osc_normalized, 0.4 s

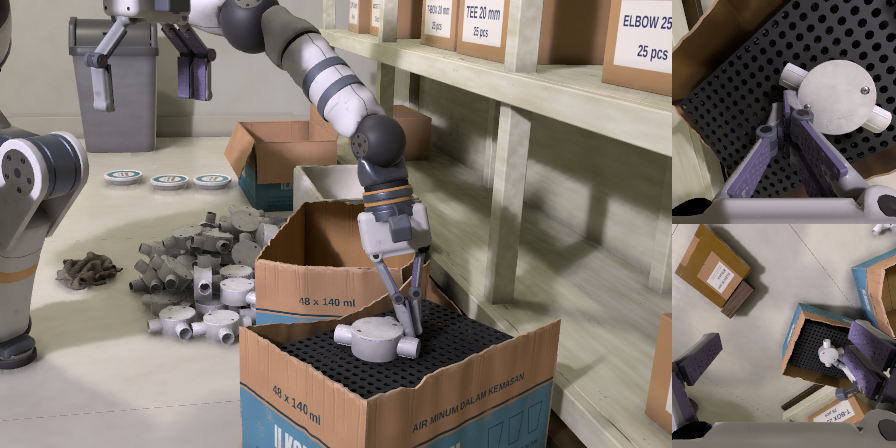R 468 24 467, 0 0 -100, 0 100 0, 120. L 701 222 195, 30 -8 -95, -77 -61 -19, 0. Camera 1083 -551 584, -52 80 -29, 84 55 2

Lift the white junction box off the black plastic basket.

[0.086, 0.053, -0.135, 0.161, 0.066, -0.425, -1.00, -0.163, -0.160, -0.014, 0.034, 0.171, -0.038, 1.00]
